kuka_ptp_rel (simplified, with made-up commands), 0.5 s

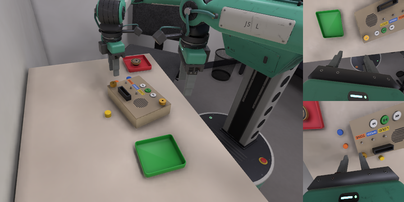R joints 90 43 -88 96 90 -91 58, 622 -226 95, 0 0 -100, 9 100 1, 34. L joints 107 26 -97 105 104 -87 -133, 527 52 171, 0 0 -100, -51 -86 0, 70. Torso joints 494. Base. Camera 902 397 506, -46 -62 -63, -83 56 6

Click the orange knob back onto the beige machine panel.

R: PTP_REL {A1 -0.69, A2 2.85, A3 -0.54, A4 2.53, A5 -0.71, A6 0.71, A7 -55.39}
L: PTP_REL {A1 0.02, A2 0.01, A3 0.02, A4 -0.05, A5 0.04, A6 -0.04, A7 -0.05}
